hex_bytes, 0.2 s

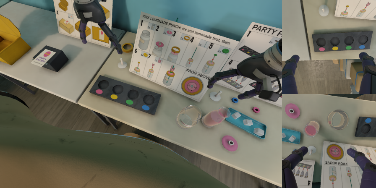R 272 343 195, -9 99 8, -94 -11 33, 85, tips 0 -54 146, 0 47 147. L -145 312 367, 0 100 0, 93 0 -37, 126, tips 0 75 146, 0 -74 147. Base. Camera 581, 0 88 47, 100 0 0

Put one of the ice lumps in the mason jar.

77458B8C17817C97CE75D8008408018007A177D7FD8047FE800800800000800800800800800800800800800
